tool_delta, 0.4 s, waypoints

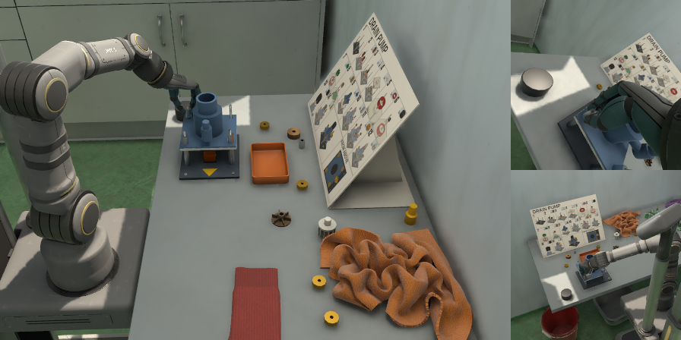R -174 712 1104, 2 100 3, 93 -3 38, 7, tips 13 29 104, 18 49 106, 4 49 105. Base. Camera 809, -1 63 77, 100 1 0

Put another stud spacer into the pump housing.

R500499507500500500493t501507498i499495498m500497499 B500500500
